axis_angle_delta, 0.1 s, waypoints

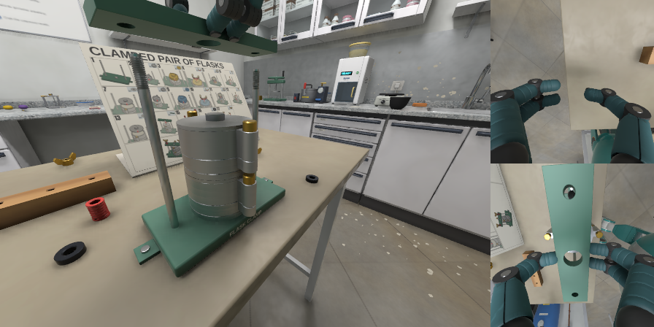R 386 -127 220, 1 1 -100, -97 -24 -1, 38, tips 0 -27 130, 12 28 130, -12 28 130. L 435 398 131, 0 0 -100, 14 -99 0, 32, tips 0 25 130, 12 -24 130, -12 -24 131. Base. Head -32 24. Camera 184 -49 175, 78 -48 -41, -52 -85 0

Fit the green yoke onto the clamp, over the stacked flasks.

right position: 0.0 0.0 -0.5; rotation: 0.20 0.11 -0.97 0.7; gripper: 2.4; thumb: 0.0 1.5 -0.8; index: 0.0 -1.2 -0.4; middle: 0.0 -1.2 -0.4
left position: 0.0 0.0 0.0; gripper: 3.2; thumb: 0.0 0.1 0.0; index: 0.0 0.1 0.0; middle: 0.0 -0.1 0.0
base: 0.0 0.0 0.0
